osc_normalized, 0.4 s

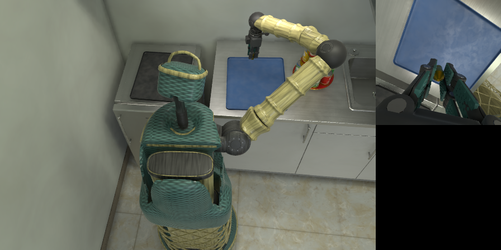R 667 -327 214, 0 1 -100, -98 -18 0, 18. Base. Camera -721 -163 1602, 54 10 -83, 7 -99 -8

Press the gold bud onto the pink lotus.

[0.037, -0.555, 0.203, 0.001, -0.005, -0.063, 1.00, 0.000, 0.000, 0.000]
